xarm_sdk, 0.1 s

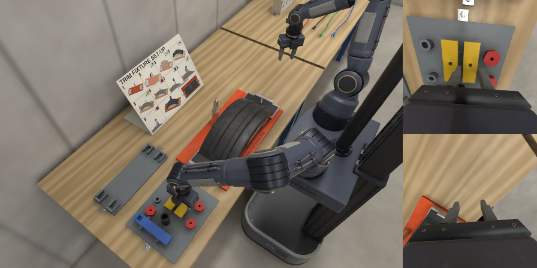R 380 -320 172, 0 0 -100, -72 -70 0, 50. L 365 538 42, 0 -1 -100, -100 1 0, 41. Base. Camera 66 834 1046, 35 -48 -80, -81 -58 -1
right.set_servo_cartesian([379.5, -320.0, 172.2, -180.0, 0.2, -45.9])
right.set_gripper_position(386)
left.set_servo_cartesian([365.0, 538.5, 41.7, 179.8, -0.3, -90.5])
left.set_gripper_position(316)
base.move(0.0, 0.0, 0.0)

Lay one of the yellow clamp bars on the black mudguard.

right.set_servo_cartesian([379.2, -320.2, 172.3, -180.0, 0.2, -45.9])
left.set_servo_cartesian([364.2, 537.9, 29.8, 180.2, -0.1, -90.5])
base.move(-0.1, 0.1, 0.0)
